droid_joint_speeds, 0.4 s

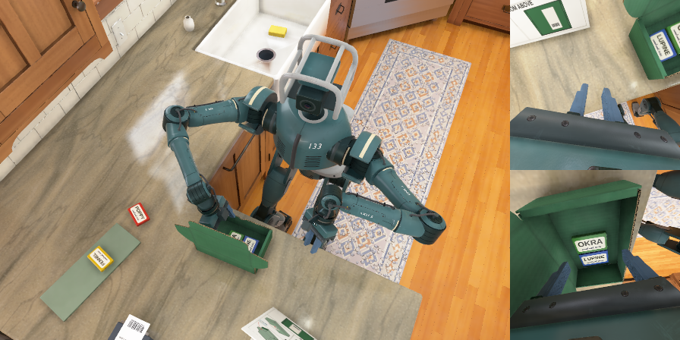R joints 111 35 -105 92 -58 72 -50, 477 -83 99, -6 35 -93, -98 -20 -2, 95. L joints 106 59 -82 132 87 -93 43, 400 203 139, 43 -1 -90, -45 -87 -21, 26. Torso joints 347. Base. Camera 916 343 1402, -45 -30 -84, -53 85 -2

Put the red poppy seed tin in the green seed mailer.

[0.09, 0.36, 0.01, -0.01, -0.08, 0.44, -0.82, 0.13, -0.04, -0.52, -0.09, -0.08, -0.40, -0.08, 1.02, 0.76, -0.001, 0.000, 0.000, 0.000]
